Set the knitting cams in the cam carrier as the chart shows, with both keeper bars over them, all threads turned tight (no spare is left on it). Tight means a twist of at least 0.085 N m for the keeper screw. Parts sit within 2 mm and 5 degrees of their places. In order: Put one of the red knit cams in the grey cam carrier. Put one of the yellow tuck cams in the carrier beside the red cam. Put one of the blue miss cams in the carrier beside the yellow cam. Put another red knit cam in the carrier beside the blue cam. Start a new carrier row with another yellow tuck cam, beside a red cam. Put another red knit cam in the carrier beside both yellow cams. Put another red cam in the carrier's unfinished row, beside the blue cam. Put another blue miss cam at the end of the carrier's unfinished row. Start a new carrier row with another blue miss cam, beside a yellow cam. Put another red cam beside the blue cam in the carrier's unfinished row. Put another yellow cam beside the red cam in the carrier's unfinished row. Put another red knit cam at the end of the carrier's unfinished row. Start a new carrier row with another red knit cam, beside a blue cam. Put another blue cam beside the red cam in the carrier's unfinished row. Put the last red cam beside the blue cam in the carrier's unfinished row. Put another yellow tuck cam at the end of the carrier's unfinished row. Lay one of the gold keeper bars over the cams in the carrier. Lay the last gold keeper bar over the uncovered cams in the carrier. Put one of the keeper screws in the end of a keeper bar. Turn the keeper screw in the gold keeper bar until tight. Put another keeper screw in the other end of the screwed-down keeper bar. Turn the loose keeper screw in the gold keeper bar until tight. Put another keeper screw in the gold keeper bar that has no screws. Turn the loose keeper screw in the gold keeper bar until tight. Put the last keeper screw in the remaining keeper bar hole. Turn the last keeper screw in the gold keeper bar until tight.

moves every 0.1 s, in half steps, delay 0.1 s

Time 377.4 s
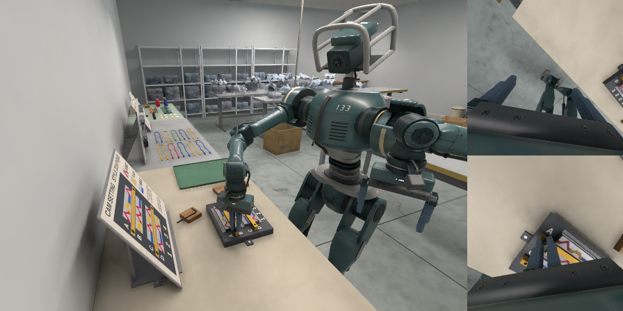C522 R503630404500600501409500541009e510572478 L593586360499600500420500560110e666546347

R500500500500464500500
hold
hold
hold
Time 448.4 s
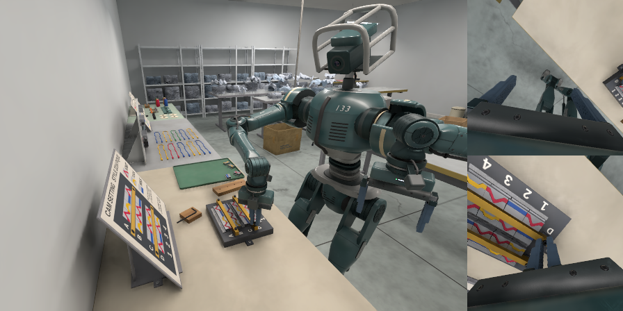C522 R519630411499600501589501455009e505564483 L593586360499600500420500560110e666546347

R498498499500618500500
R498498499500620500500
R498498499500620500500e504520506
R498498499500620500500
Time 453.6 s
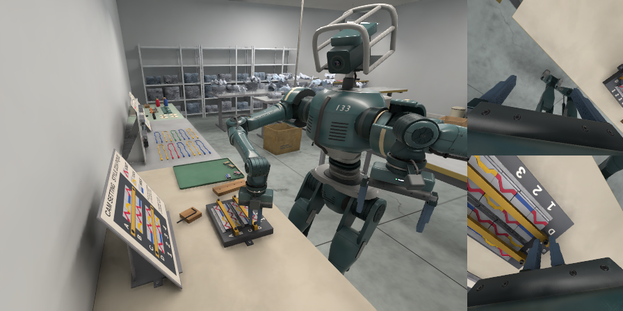C522 R519630411499600501600501493013e505563483 L593586360499600500420500560110e666546347

hold
hold
hold
hold
R500500500500522500500
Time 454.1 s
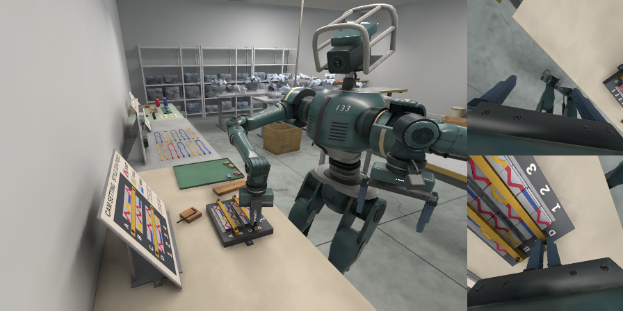C522 R519630411499600501600501498009e505563483 L593586360499600500420500560110e666546347

R500500500500548500500
R500498500500580500500
R500498500500606500500
R500498500500616500500
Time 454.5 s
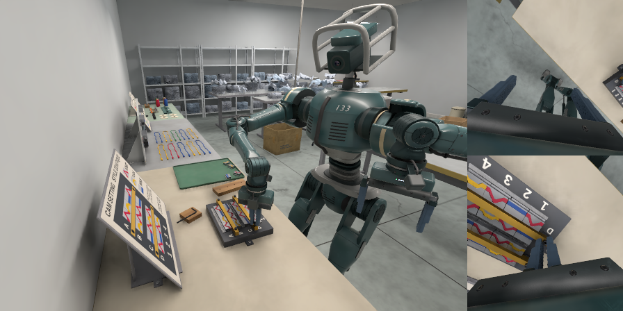C522 R519630411499600501589501455009e505564483 L593586360499600500420500560110e666546347

R500498500500618500500
R498498499500620500500
R498498499500620500500
R498498499500620500500
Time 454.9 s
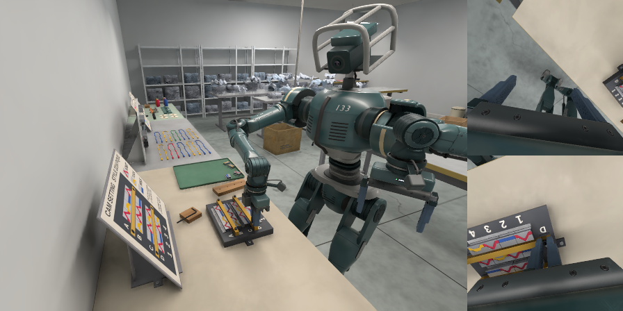C522 R520630411500600501521501402009e506566483 L593586360499600500420500560110e666546347

R498498499500620500500
R498498499500618500500
R497498501500618500500
R497498501500620500500
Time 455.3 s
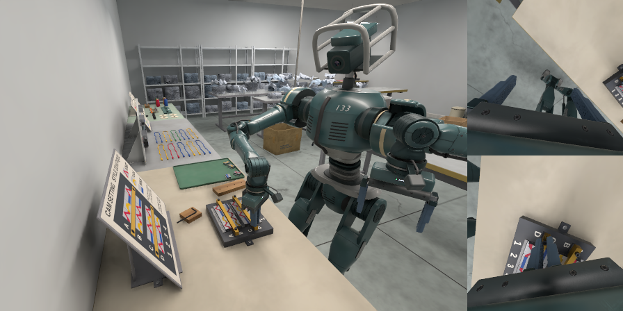C522 R520630410500600501428500430009e507570484 L593586360499600500420499560110e666546347

R497498501500620500500e506522502
R497498501502620501500
R498498499500614500500
R498498499499586502500
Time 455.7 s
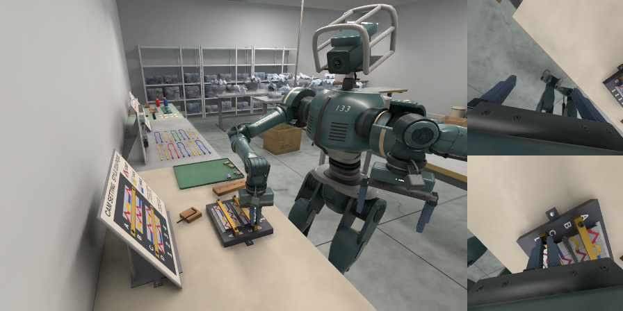C522 R519630411500600501400500501009e508574484 L593586360499600500420500560110e666546347

R500500500500472500500
hold
hold
hold
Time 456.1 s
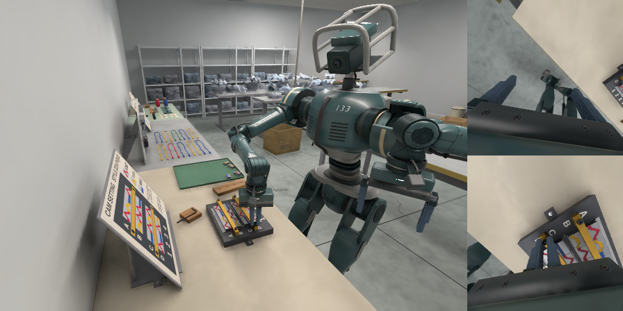C522 R519630411500600501400500499009e508574484 L593586360499600500420500560110e666546347

hold
R499500502500500500510
R499500502500500500505
hold
hold
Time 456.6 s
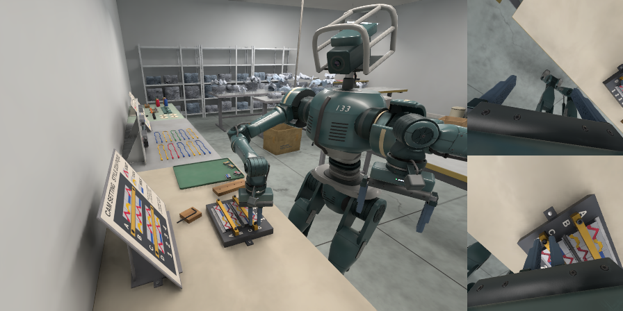C522 R519630411500600501400500499013e508574485 L593586360499600500420500560110e666546347

R501500498500502500500
R501500498500506500500
R500500500500510500500
R499500502500512500500
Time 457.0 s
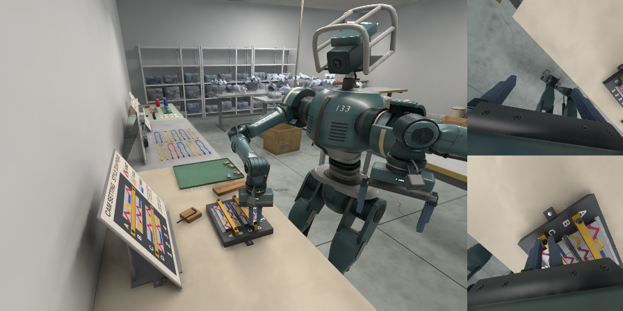C522 R519630411500600501400500502013e508574484 L593586360499600500420500560110e666546347

R500500500500512500500
R500502500
R500504500
hold
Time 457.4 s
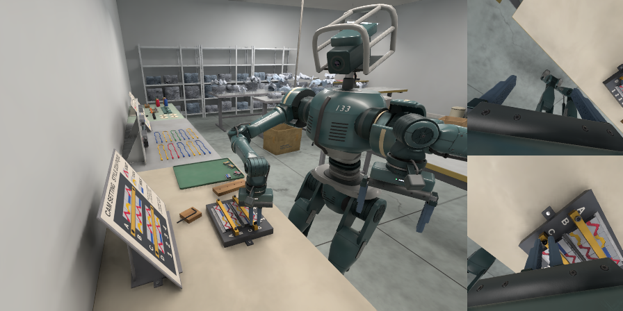C522 R519630411500600501400500508013e508574485 L593586360499600500420500560110e666546347

R500502500500500500487
hold
hold
hold
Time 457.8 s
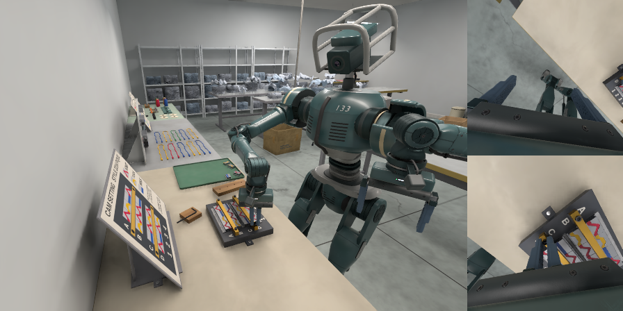C522 R520630411500600501400500508009e508574485 L593586360499600500420500560110e666546347

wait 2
R498502499502512501500
R498504499502546501500
R498504499500578500500
R497504501500592500500
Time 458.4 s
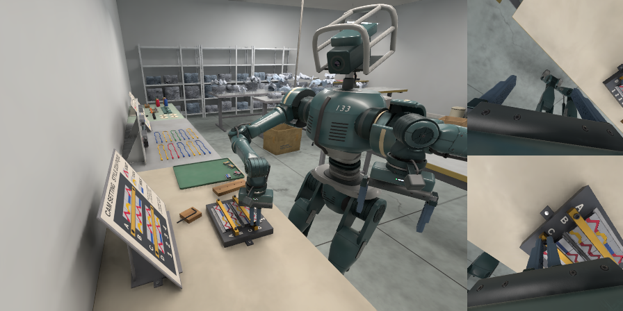C522 R520630411500600501403500522009e508575484 L593586360499600500420500560110e666546347

R497506501500596500500
R497506501502596501500
R499504502503594499500
R499504502501594498500
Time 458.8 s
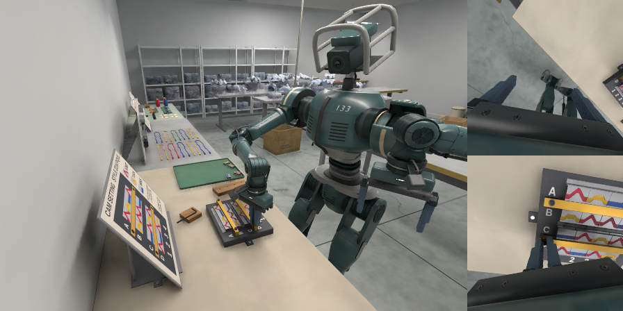C522 R519630410500600501439499579009e510578484 L593586360499600500420499560110e666546347

R499506502500594500500
R499506502502594501500
R499506502503596499500
R501506503501596498500
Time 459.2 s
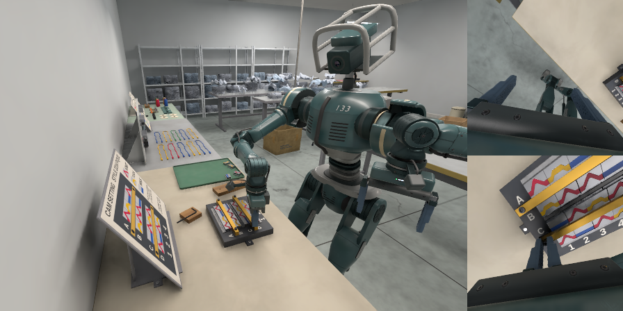C522 R519630410500600501503499600009e511581485 L593586360499600500420500560110e666546347

R502506501501582498500
R502506501501548498500
hold
hold
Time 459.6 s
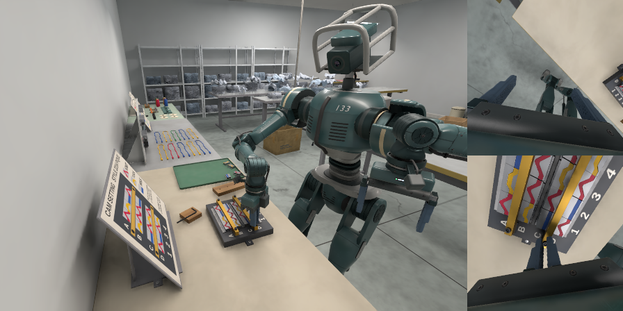C522 R519630411500600501556499583008e513584485 L593586360499600500420500560110e666546347

R500498500500500500514
R501494498
R501490498
R500486500
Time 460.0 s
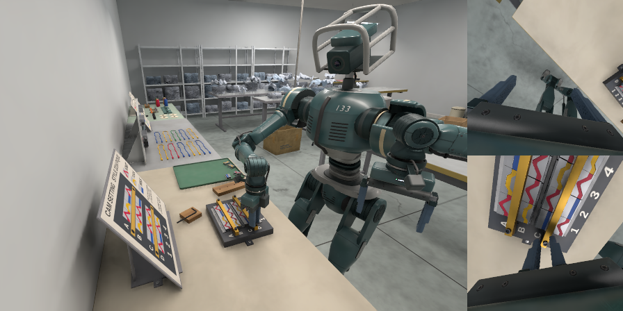C522 R519629411500600501556499583022e513584484 L593586360499600500420500560110e666546347

R498486499500492500500
R494490498500480500500
R489496496500456500500
R481500494500434500494
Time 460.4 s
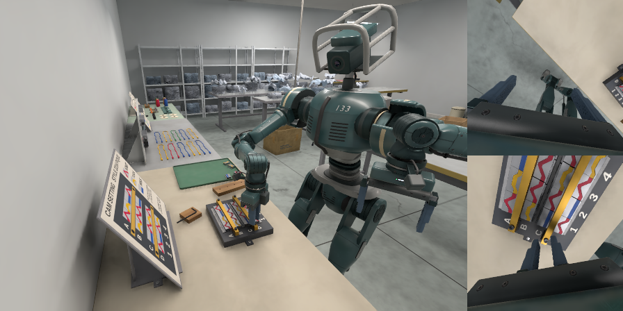C522 R519627410500600501550499586022e512583484 L593586360499600500420500560110e666546347

R478500491500420500500
R476500490500412500500
R476500490498410499500
R476500490498410499500
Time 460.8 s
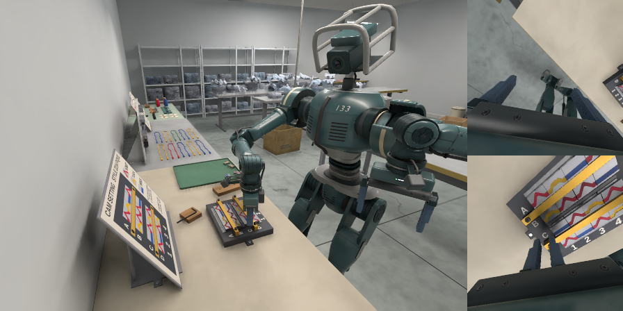C522 R514627409500600502496499600016e510578483 L593586360499600500420500560110e666546347

R473500491499410502500
R474500489499408502500
R476502490500408500500
R476502490500410500500
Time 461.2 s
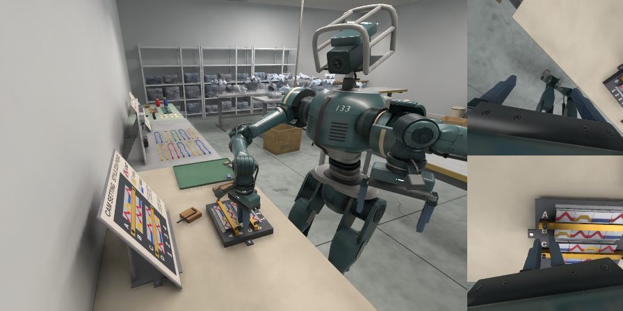C522 R509627407499600501434499575016e509573481 L593586360499600500420500560110e666546347

R475502492500416500500
R480500491498426499500
R485500493497448501500
R492502497499470502500
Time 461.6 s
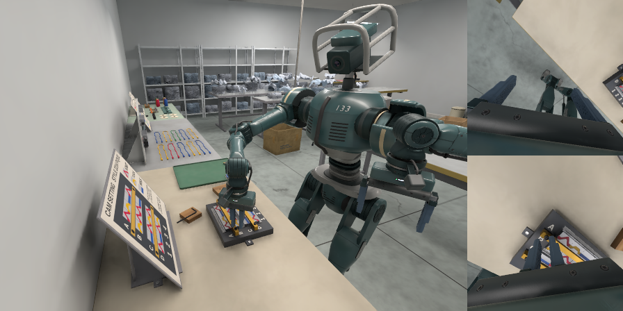C522 R504627404500600501402499522016e509569479 L593586360499600500420500560110e666546347

R496506499
R500510500500498500500
R500514500
R500512500
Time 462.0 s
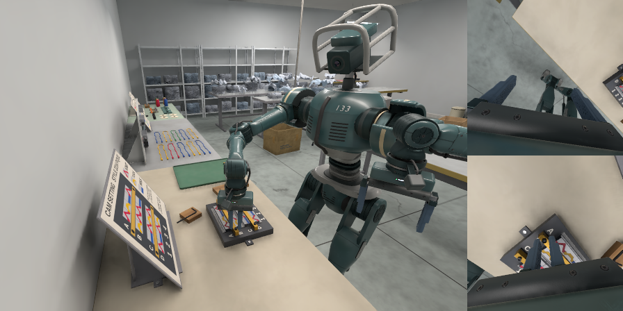C522 R503628404499600501400499509016e509569478 L593586360499600500420500560110e666546347

hold
R502502501500500500484
hold
hold
